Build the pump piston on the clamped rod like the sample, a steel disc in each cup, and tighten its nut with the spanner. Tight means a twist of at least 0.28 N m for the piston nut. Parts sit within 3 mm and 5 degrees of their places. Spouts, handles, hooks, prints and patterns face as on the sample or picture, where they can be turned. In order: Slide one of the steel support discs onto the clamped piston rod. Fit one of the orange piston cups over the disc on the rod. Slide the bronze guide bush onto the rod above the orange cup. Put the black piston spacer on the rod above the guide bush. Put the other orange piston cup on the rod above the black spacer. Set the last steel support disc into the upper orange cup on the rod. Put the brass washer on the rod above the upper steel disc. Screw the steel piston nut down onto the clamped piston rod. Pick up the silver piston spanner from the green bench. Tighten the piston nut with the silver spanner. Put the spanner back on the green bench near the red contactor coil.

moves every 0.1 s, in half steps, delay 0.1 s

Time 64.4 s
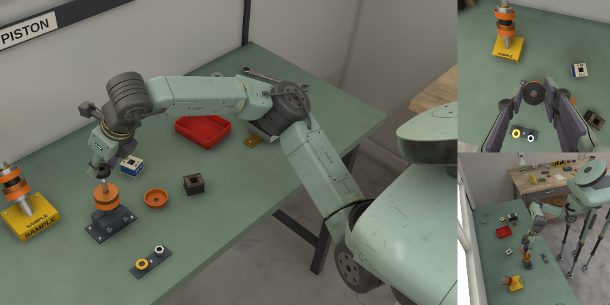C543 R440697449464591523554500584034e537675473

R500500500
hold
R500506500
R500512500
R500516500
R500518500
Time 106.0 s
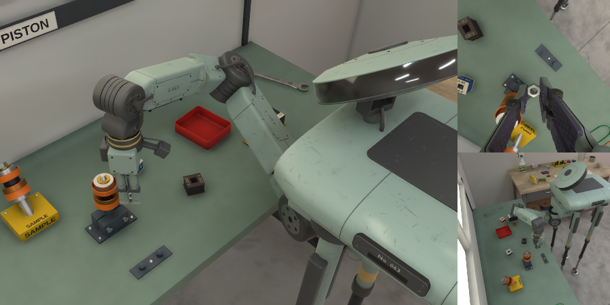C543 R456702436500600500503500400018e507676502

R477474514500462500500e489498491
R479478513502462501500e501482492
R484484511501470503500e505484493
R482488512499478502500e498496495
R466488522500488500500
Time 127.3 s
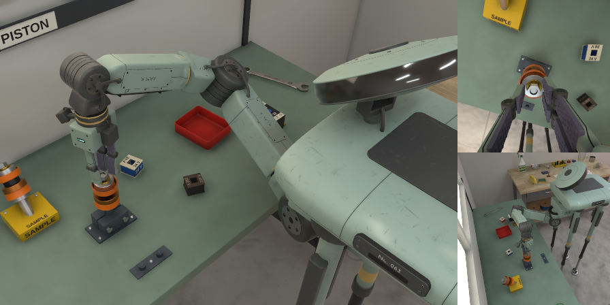C543 R440702449500600500526500597029e505677501

R500500500500394500500e500502500
R500500500500392500500e500500500
R500500500500394500500e497504501
R500500500500392500500e502500501
R500500500500392500500e499506502
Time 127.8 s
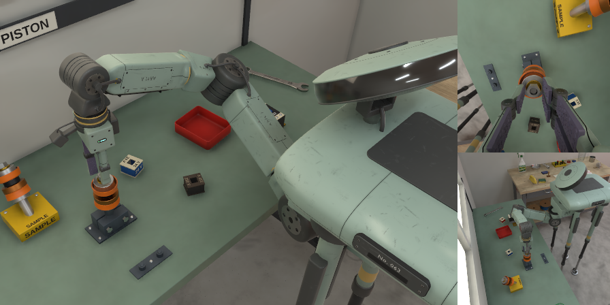C543 R440702449500600500440500580029e504677501

R500500500500394500500e500500500
R500500500500394500500e504492500
R500500500500392500500e503494499
R500500500500394500500e500500500
R500500500500392500500e499506502
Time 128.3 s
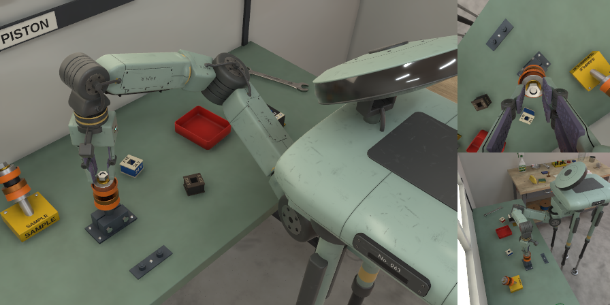C543 R440702449500600500400500492029e505676500

R500500500500390500500e500500500
R500500500500392500500e500502500
R500500500500392500500e500500500
R500500500500392500500e497504501
R500500500500400500500e497504501
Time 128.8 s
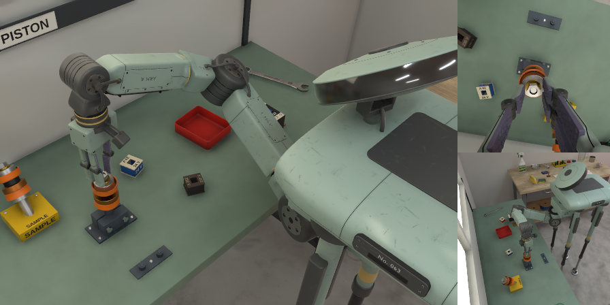C543 R440702449500600500463500407029e504677501

R500500500500438500500
R500500500500478500500
R500500500500496500500
R500500500500500500483
hold
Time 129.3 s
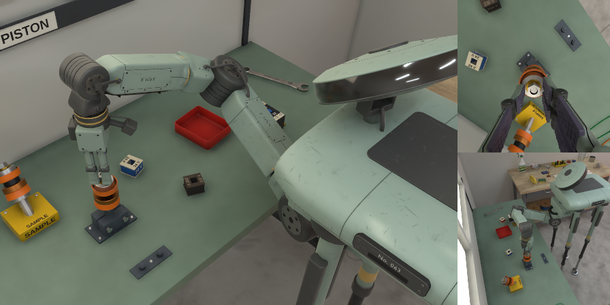C543 R440702449500600500500500400029e504678501

hold
hold
hold
hold
R500500500500508500492
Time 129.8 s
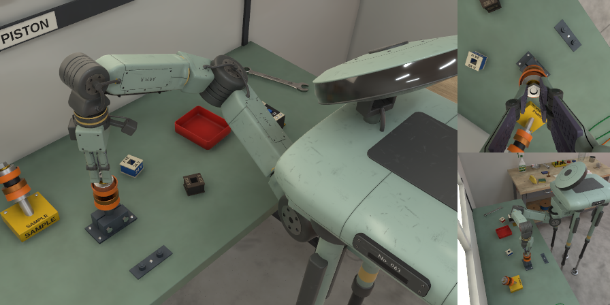C543 R440702449500600500500500400019e504678501

R500500500500544500500e514478497
R500500500500584500500
R500500500500604500500
R500500500500608500500
R500500500500608500500e516474494
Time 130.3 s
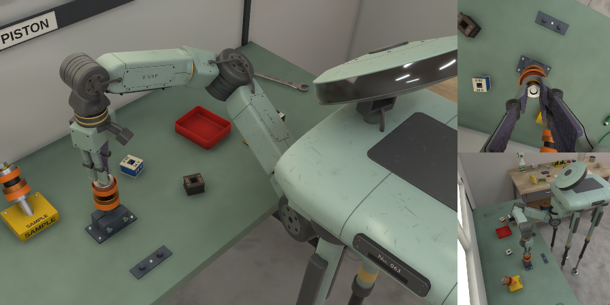C543 R440702449500600500442500419018e509670499

R498500499500608500500e509484495
R498500499500606500500e498500499
R498500499500608500500e498502499
R498500499500608500500e498502499
R498500499500608500500e496504500
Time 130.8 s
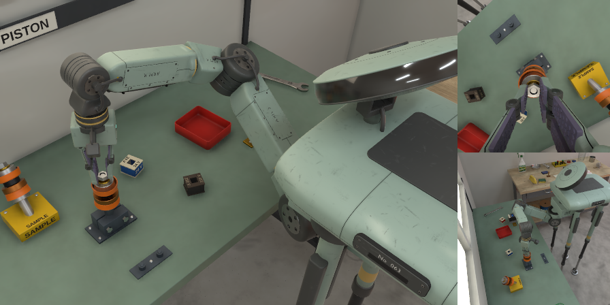C543 R440702449500600500400500496018e510669499

R498500499500606500500e500498500
R498500499500606500500e501496498
R498500499500610500500e503494497
R498500499500608500500e498502499
R498500499500610500500e498500499
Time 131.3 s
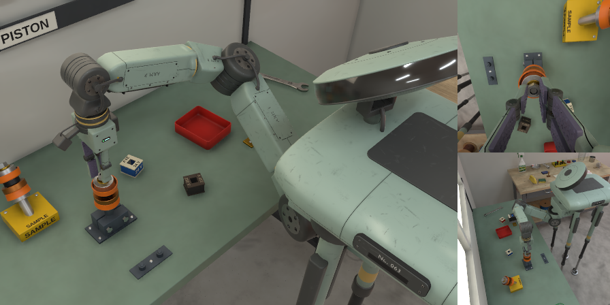C543 R440702449500600500443500582018e510668499

R498500499498606499500e497502501
R498500499500610500500e497504501
R498500499500608500500e500500500
R498500499500608500500e497504501
R498500499500606500500e500500500
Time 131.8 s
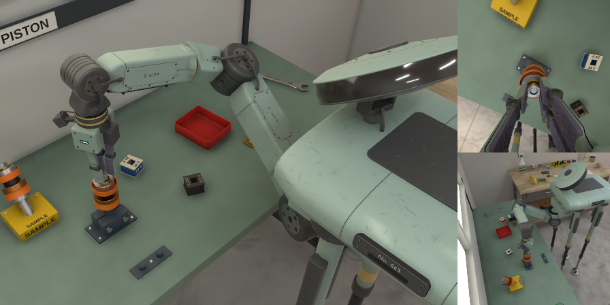C543 R440702449500600500548500588018e510669499

R498500499500608500500e500500500
R498500499500608500500e497504501
R498500499500610500500e500500500
R498500499500610500500e503496499
R498500499500608500500e505492498
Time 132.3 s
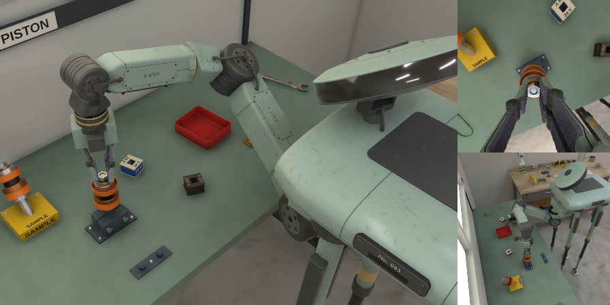C543 R440702449500600500600500506018e510668499

R498500499500600500500
R498500499500564500500
R498500499500522500510
hold
hold
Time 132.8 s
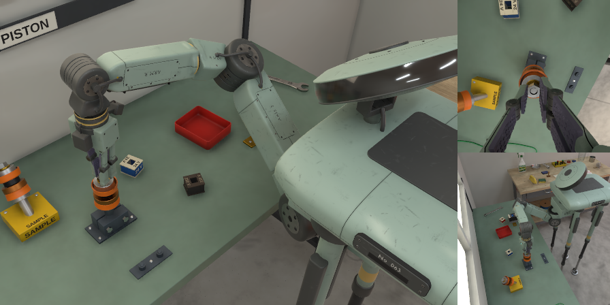C543 R440702449500600500586500450020e512665498

hold
R502498501
hold
hold
hold
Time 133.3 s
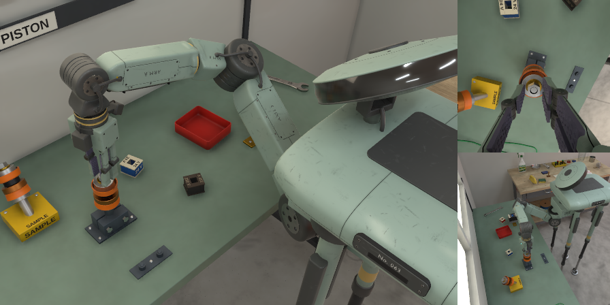C543 R440702449500600500587500450029e512665498

R500500500500456500500
R500500500500410500500e477542514
R500502500500392500500
R500502500500394500500
R500500500500394500500
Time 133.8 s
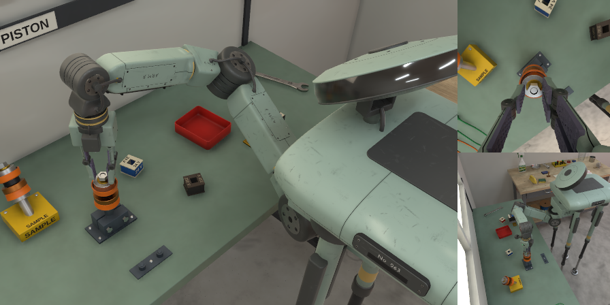C543 R440702449500600500598500520029e507673500

R498500499500394500500
R500502500500394500500e491514500
R500500500500392500500e504496500
R500500500500392500500e502498501
R500500500500394500500e502498501
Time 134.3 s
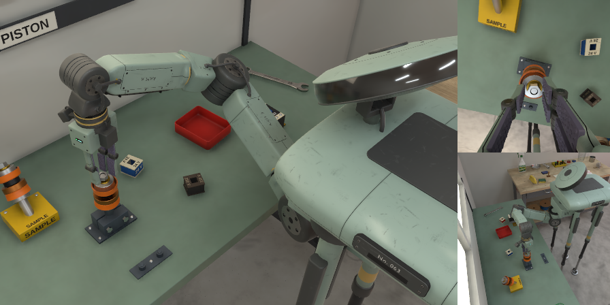C543 R440702449500600500536500593029e505677500

R500500500500390500500e501504503
R500500500500390500500e502500501
R500500500500394500500e500500500
R500500500500392500500e502500501
R500500500499392502500e499506502
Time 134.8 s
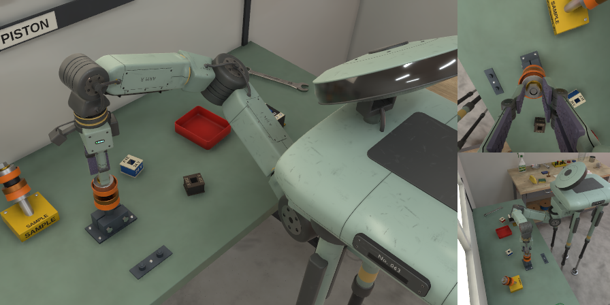C543 R440702449500600500440500580029e505677500

R500500500500392500500e500500500
R500500500500394500500e499504502
R500500500500392500500e504494500
R500500500500392500500e500502500
R500500500500392500500e502498501
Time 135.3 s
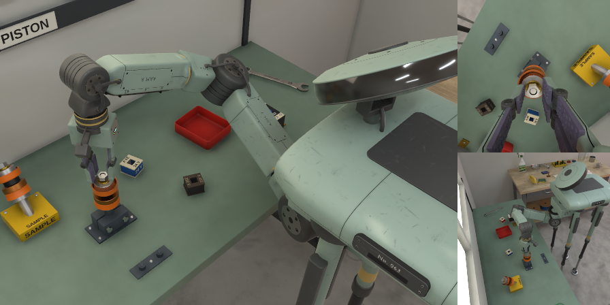C543 R440702449500600500400500502029e505677501

R500500500500392500500e497504501
R500500500500392500500e502498501
R500500500500392500500e499506502
R500500500500394500500e502500501
R500500500500392500500e502500501
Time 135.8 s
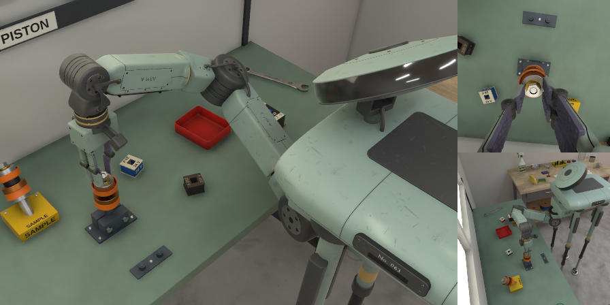C543 R440702449500600500453500411029e504677501

R500500500500400500500e507488499
R500500500500436500500
R500500500500478500500
hold
R500500500500500500483
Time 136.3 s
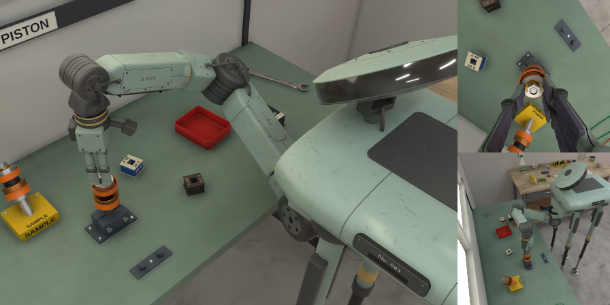C543 R440702449500600500500500400029e505676501

hold
hold
hold
hold
hold
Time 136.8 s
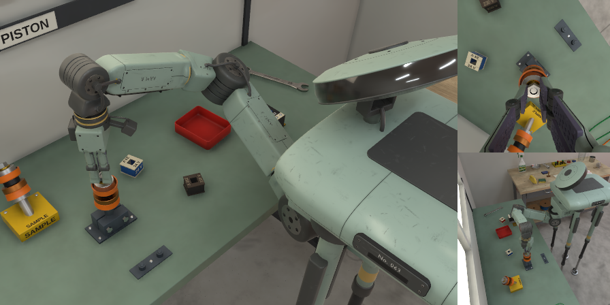C543 R440702449500600500500500400019e505676501

R500500500500506500492
R500500500500544500500
R500500500500586500500
R500500500500606500500
R500500500500606500500
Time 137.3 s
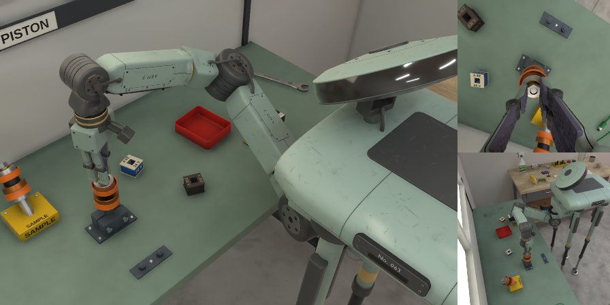C543 R440702449500600500450500413018e508672500

R500500500500608500500e511480494
R500500500500606500500e501498498
R498500499500608500500e501498498
R498500499500608500500e501496498
R498500499500608500500e501494498
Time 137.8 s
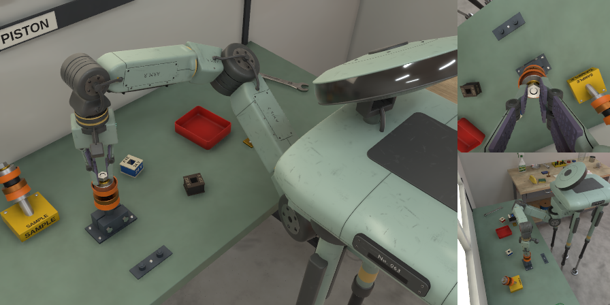C543 R440702449500600500400500496018e510669499

R498500499500606500500e498500499
R498500499500608500500e498500499
R498500499500608500500e496502498
R498500499500610500500e496504500
R498500499500608500500e498500499
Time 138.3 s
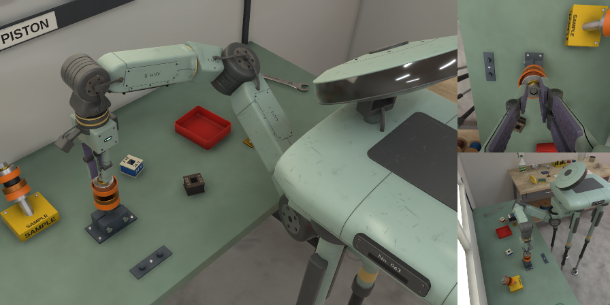C543 R440702449500600500443500582018e510669499

R498500499498608499500e497502501
R498500499498608499500e498500499
R498500499500608500500e498502499
R498500499500606500500e496504500
R498500499500608500500e501498498
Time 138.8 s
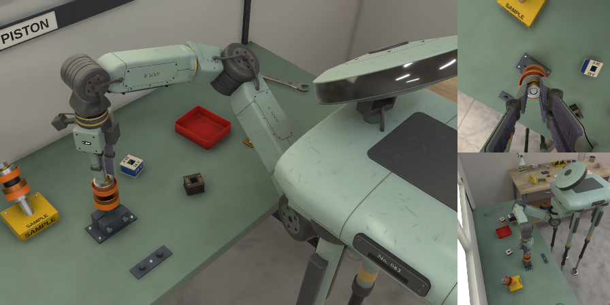C543 R440703449500600500539500592018e510669499

R498500499500608500500e501496498
R498500499500606500500e503494497
R498500499500608500500e498502499
R498500499500608500500e498500499
R498500499500606500500e498500499
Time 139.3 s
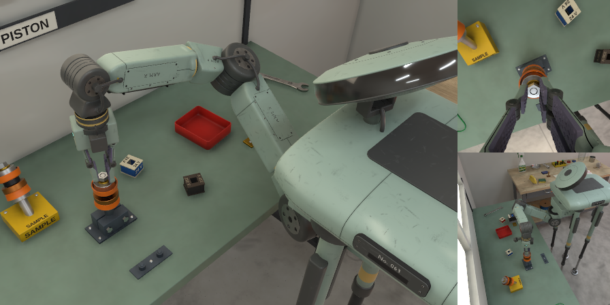C543 R440703449500600500599500517018e510668499

R498500499500608500500
R498500499500600500500e516472489
R500500500500564500500
R500500500500524500510
hold
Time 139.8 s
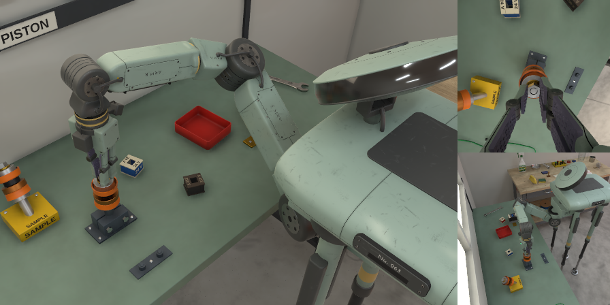C543 R440703449500600500587500451018e512665498

hold
hold
hold
hold
R500500500500456500500
R500500500500412500500
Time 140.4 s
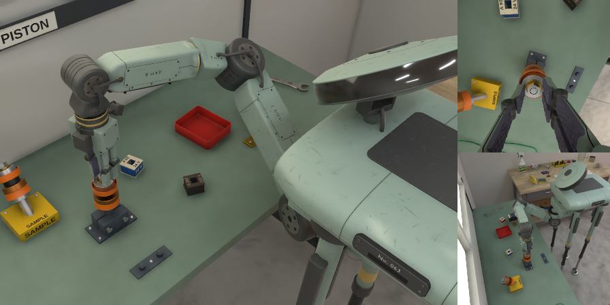C543 R440703449500600500587500450029e512664498

R499500502500396500500
R499500502500392500500e473546512
R500500500500390500500
R498502499500392500500
R499500497500392500500e491514500
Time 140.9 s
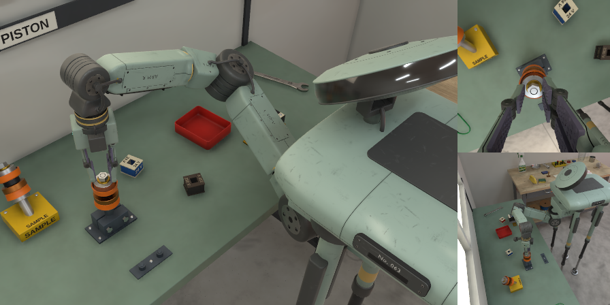C543 R440703449500600500592500539029e506675501

R500500500500394500500
R502500501500394500500e502498501
R500500500500392500500
R500500500501392503500e502498501
R500502500499392502500e500500500
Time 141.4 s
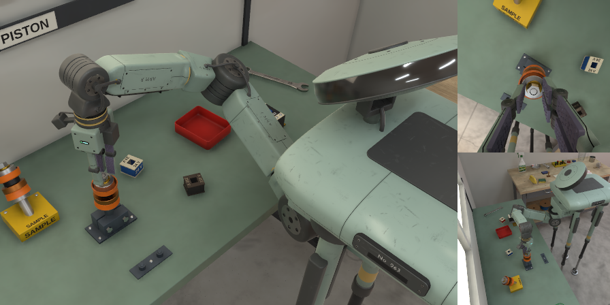C543 R440702449500600500516500599029e504678501

R502500501500390500500e504494500
R500500500500394500500e500500500
R500500500500394500500e503496499
R500500500500392500500e498500499
R500498500500392500500e500498500
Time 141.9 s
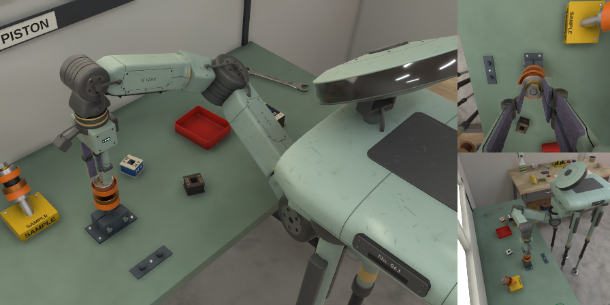C543 R440703449500600500419500558029e505677501

R500500500500394500500e498500499
R500500500500390500500e502500501
R500500500499392502500e497504501
R500500500500392500500e500500500
R500500500500392500500e498504499
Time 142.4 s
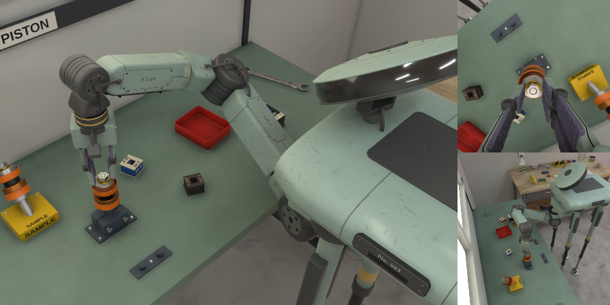C543 R440702449500600500408500462029e505677501

R500500500500394500500e500500500
R500500500500392500500e504494500
R500500500500392500500e503494499
R500500500500402500500
R500500500499436502500
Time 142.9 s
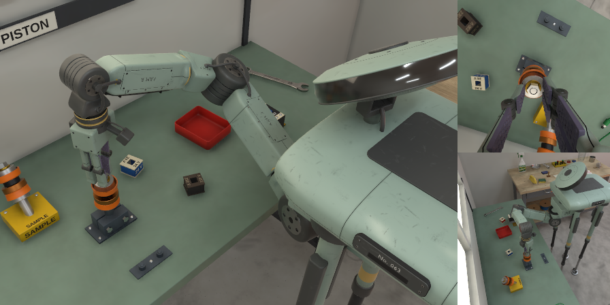C543 R440702449500600500481500402029e504678501

R500502500500476500500
hold
R498500499500502500482
hold
R500500500
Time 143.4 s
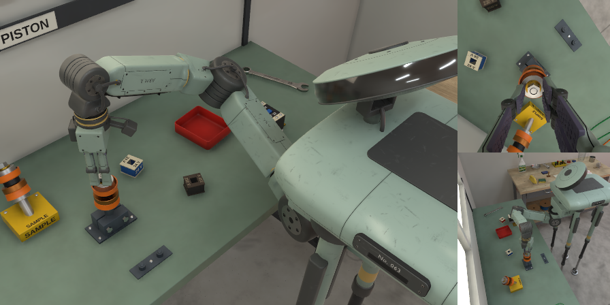C543 R440703449500600500500500400027e503679501

hold
hold
hold
R500500500500506500500
R500500500500544500500
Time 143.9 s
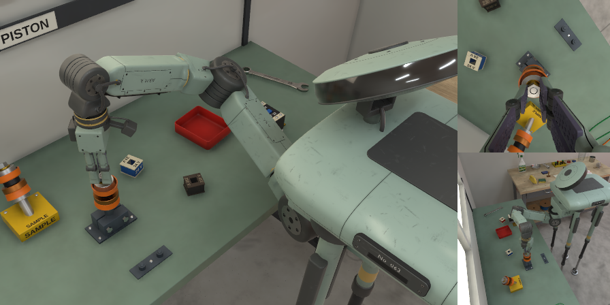C543 R440703449500600500499500400019e503679501

R500500500500584500500
R501500498500602500500
R501498498500606500500
R501498498500608500500
R501498498500608500500e514476493
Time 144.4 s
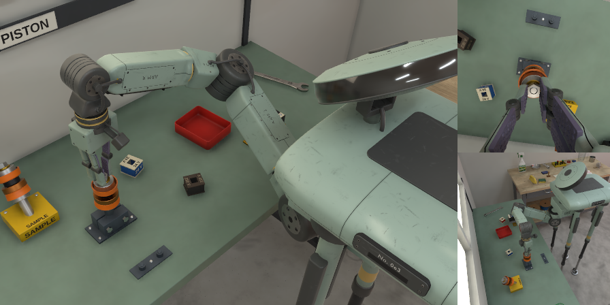C543 R440703449500600500427500432018e509670500

R501498498500606500500e509484495
R499498497500608500500e501496498
R499498497498608499500e499496497
R499498497498608499500e498500499
R499498497500608500500e496504500
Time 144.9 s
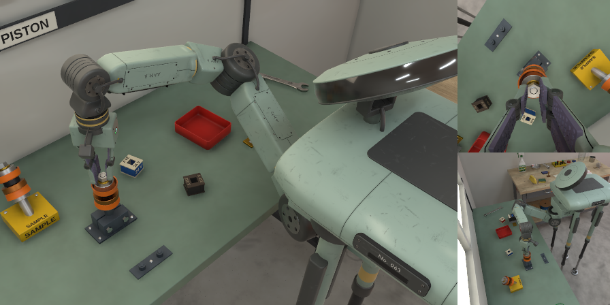C543 R440703449500600500401500515018e510669499

R499498497500608500500e498500499
R499498497500606500500e496502498
R497498497500606500500e498500499
R496498498500608500500e498502499
R496498498500608500500e503496499
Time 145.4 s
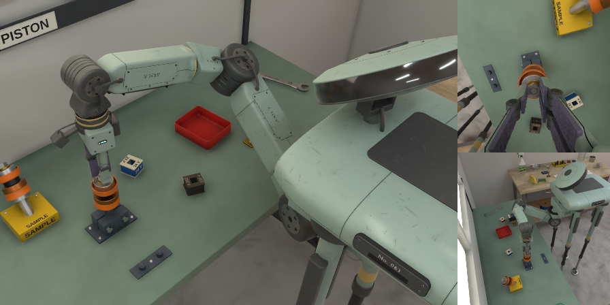C543 R440703449500600500469500595018e510669499

R496498498499606502500e503498499
R496498498499608502500e500502500
R496498498500606500500e500500500
R497498501500606500500e497502501
R497498501500608500500e500500500
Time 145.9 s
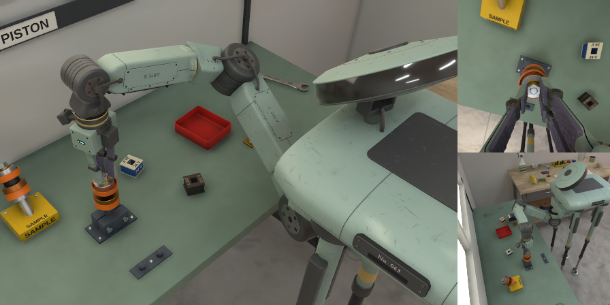C543 R440703449501600500563500577018e510669499

R497498501500600500500e497504501
R497498501500562500500
R497498501500522500500
hold
hold
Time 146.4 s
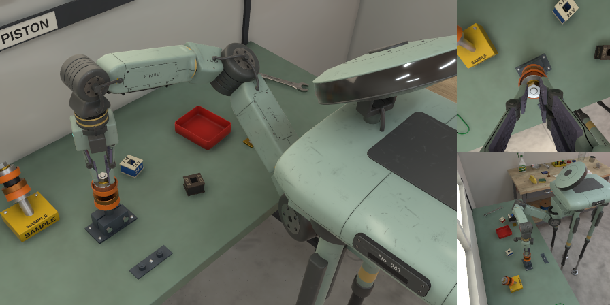C543 R440703449500600499595500530018e510669499

R497498501502500501511
hold
hold
R500500500500498500500
hold
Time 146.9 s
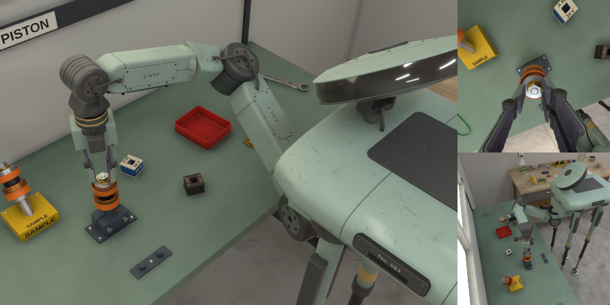C543 R440703449500600500596500529030e510668499

hold
hold
R500488500500500500512
R501474503
R508464508
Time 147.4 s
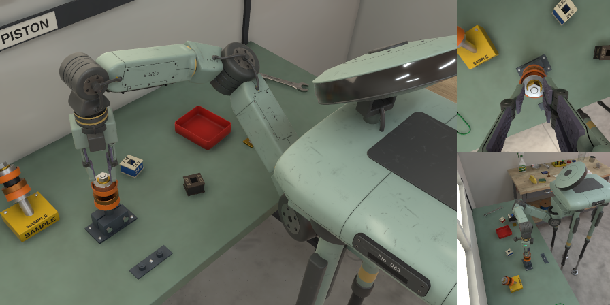C543 R440700449500600500595500530033e510667498

R512466516
R515478520500508500500
R518494523500516500500e522502514
R531506540500522500500
R544512559500526500500
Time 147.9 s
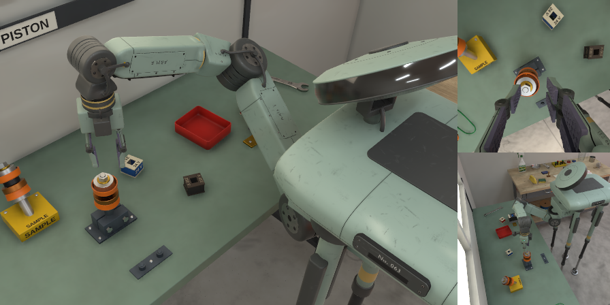C543 R444696454500600500597500522042e514666500

R558514573500532500500
R564516583500536500500
R564516583498538499500
R566516583499538497500e587516531
R568516584501538498500e587518525
